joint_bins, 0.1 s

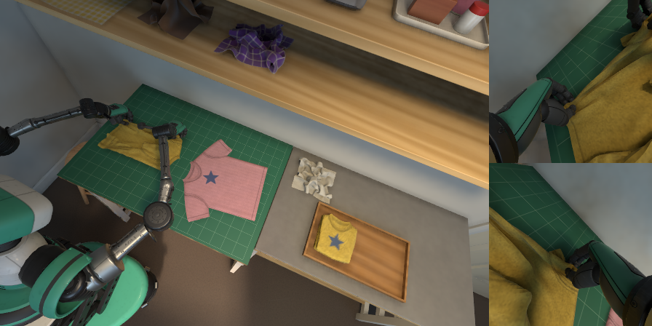R joints 114 27 -82 62 72 -64 24, 772 -133 15, 1 0 -100, 98 21 1, 0, tips 17 47 121, 21 62 125, 4 60 124, -13 57 122, -28 58 109. L joints 116 31 -86 76 68 -67 42, 735 109 14, 2 -2 -100, -99 12 -2, 0, tips 17 -46 120, 21 -62 125, 4 -62 124, -12 -58 122, -28 -59 109. Torso joints 78. Base. Camera 249 -604 1007, 48 10 -87, 40 -91 12

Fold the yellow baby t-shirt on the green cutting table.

129 128 129 128 128 127 128 0 128 128 128 128 128 128 128 127 128 128 128 128 128 128 128 128 129 128 129 128 127 128 0 128 128 128 128 128 128 128 128 128 128 128 128 128 128 128 128 128 128 128
